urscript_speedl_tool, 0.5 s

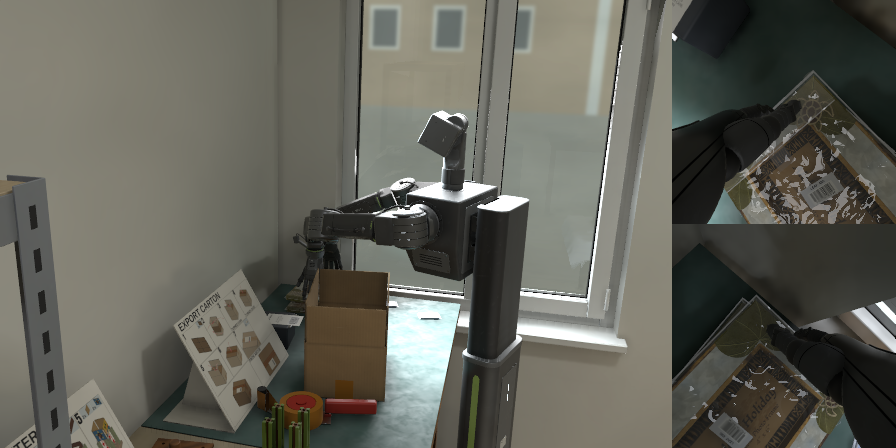R -28 815 2282, -19 77 -61, 23 64 74, 32, tips 58 74 73, 28 115 87, 5 121 93, -18 115 86, -39 95 78. L -59 817 2183, 19 77 60, 23 -63 74, 32, tips 58 -74 73, 27 -115 87, 5 -121 94, -18 -116 88, -39 -95 78. Base. Camera 1714, 1 26 96, 100 -2 0

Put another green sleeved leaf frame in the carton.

speedl(in_tool([0.002, -0.001, -0.003, 0.00, 0.00, 0.00]), a=5) # right
rq_move(203) # right
set_thumb([0.000, 0.000, 0.000]) # right
set_index([0.000, -0.003, 0.001]) # right
set_middle([0.000, 0.000, 0.000]) # right
set_ring([0.001, -0.003, 0.007]) # right
set_little([0.000, 0.000, 0.000]) # right
speedl(in_tool([0.001, 0.001, -0.002, 0.00, 0.00, 0.00]), a=5) # left
rq_move(204) # left
set_thumb([0.000, 0.000, 0.000]) # left
set_index([0.000, 0.006, 0.003]) # left
set_middle([0.000, 0.000, 0.000]) # left
set_ring([-0.002, 0.003, 0.002]) # left
set_little([0.000, 0.000, 0.000]) # left
set_base([0.000, 0.000, 0.000])
